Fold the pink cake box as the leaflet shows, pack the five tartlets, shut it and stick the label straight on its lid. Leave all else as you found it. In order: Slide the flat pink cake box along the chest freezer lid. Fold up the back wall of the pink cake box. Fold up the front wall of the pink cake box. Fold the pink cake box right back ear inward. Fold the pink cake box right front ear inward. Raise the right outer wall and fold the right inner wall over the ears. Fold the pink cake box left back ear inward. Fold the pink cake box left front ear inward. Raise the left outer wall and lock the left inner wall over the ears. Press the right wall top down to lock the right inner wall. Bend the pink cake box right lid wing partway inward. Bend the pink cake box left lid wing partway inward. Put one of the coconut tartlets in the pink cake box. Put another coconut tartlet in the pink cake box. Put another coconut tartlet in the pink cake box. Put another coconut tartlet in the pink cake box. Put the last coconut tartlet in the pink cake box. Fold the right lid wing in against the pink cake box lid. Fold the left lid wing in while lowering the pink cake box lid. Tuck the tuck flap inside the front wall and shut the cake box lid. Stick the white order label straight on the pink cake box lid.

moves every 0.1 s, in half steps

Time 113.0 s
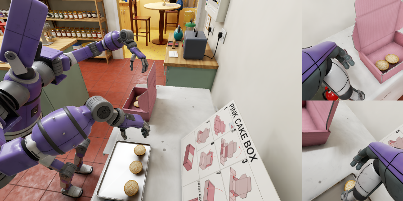C540 R483627349500600501592500539062t515508624i521585625m504585625r487585622e403589293 L478613466487594468408500539063t515493625i521414625m504414625r487414622e398598513

R528566461
R512550484
R502518497
hold
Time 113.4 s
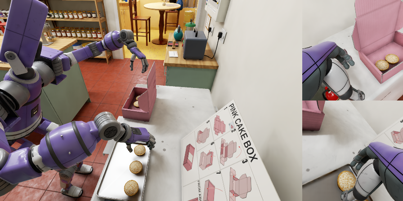C540 R489637341500600500591500542062t515508624i521585625m504585625r487585622e403594293 L478613466487594469408500539063t515493625i521414625m504414625r487414622e398598513

hold
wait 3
R502498501
hold
hold
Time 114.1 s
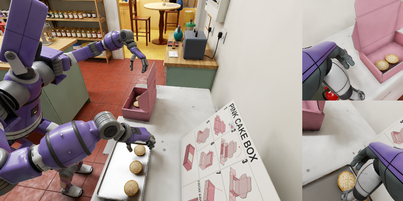C540 R489637342500600500591500542062t515508624i521585625m504585625r487585622e403594293 L478613466487594469408500539063t515493625i521414625m504414625r487414622e398598513

hold
R498524499t500506500i500494500m500495500r500495500e495502496
R498544499
R498536499i500494500m500495500r500495500
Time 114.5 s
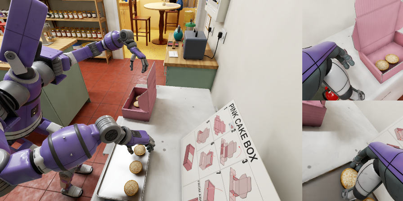C540 R488643341500600500591500542052t515513624i521580625m504581625r487581621e403595293 L478613466487594469408500539063t515493625i521414625m504414625r487414622e398598513

Rt500504500i500495500m500495500r500495500
Rt500504500i500495500m500495500r500495500
Rt500504500i500495500m500495500
Rt500501500i499500500m500499500r500494500
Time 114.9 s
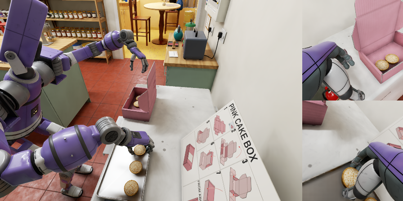C540 R488643341500600500591500542046t515515624i521576625m504576626r487576621e403596293 L478613466487594469408500539063t515493625i521414625m504414625r487414622e398598513

Rt501504500i500499500
hold
R500494500t500505500i500498500m500499500r500497500
R500462500i500497500m500498500
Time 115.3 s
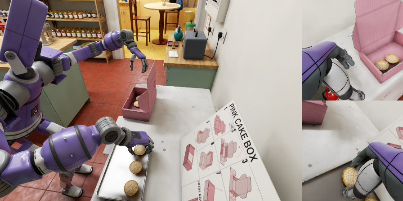C540 R488642341500600500591500542046t515516625i521576625m504577626r487572621e403596293 L478613466487594469408500539063t515493625i521414625m504414625r487414622e398598513

R498426503
R483408525t500504499i500496499m500497499r500499500
R465416552500504500500e498452503
R448442581500506500500t500505499 Le500502500
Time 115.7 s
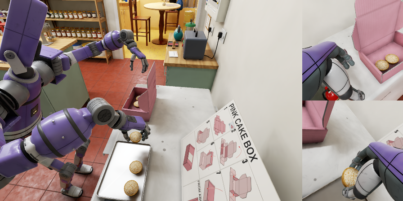C540 R484625348501600500591500541044t515516624i521575625m504576625r487570621e402589293 L478613466487594469408500539063t515493625i521414625m504414625r487414622e398597513

R433472600500508500500
R424492611502508501500e518480519
R429488612500508500500e522470530
R441494619500508500500e538470552
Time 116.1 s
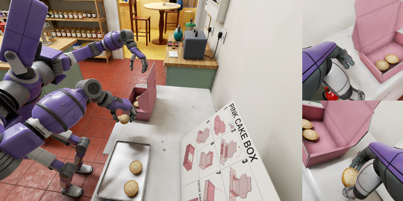C540 R470622368501600500593500536044t515516624i521575625m504575625r487570621e405583297 L478613466487594469408500539063t515493625i521414625m504414625r487414622e398598513

R462496625502506501500
R500500624502504501500
R536502621
R548504611e550494609
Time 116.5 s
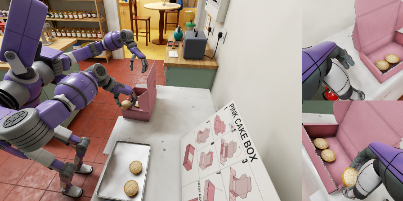C540 R469622394500600500594500533043t515517624i521575625m504575625r487570621e417580316 L478613466487594469408500539063t515493625i521414625m504414625r487414622e398598513

R546502591
R528500552
hold
hold
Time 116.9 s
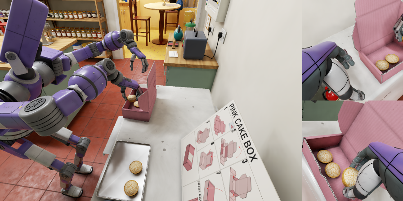C540 R475622406500600500594500533043t515517624i521575625m504575625r487570621e422580329 L478613466487594469408500539063t515493625i521414625m504414625r487414622e398598513

hold
hold
R502500501
R506514499
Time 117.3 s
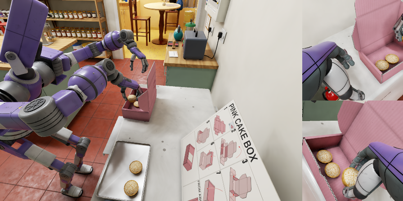C540 R475622406500600500594500533043t515517624i521575625m504575625r487570621e422580328 L478613466487594469408500539063t515493625i521414625m504414625r487414622e398598513

R514540498
R517562498
R511570499
R506564499e504530501
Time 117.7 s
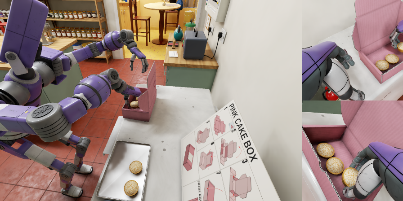C540 R478635406500600500594500533043t515517624i521575625m504575625r487570621e423586329 L478613466487594469408500539063t515493625i521414625m504414625r487414622e398598513

R503552500e501520498
R501538498
R500526500
R500516500
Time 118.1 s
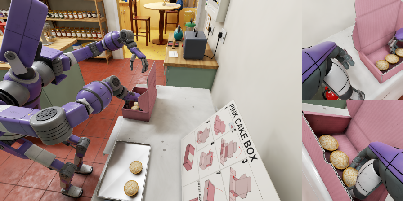C540 R478643406500600500594500533043t515517624i521575625m504575625r487570621e423590328 L478613466487594469408500539063t515493625i521414625m504414625r487414622e398598513

hold
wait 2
Rt500502500i500499500m500499500
Rt500499500i500500501m500500501
Ri500501500m500501500r500501500
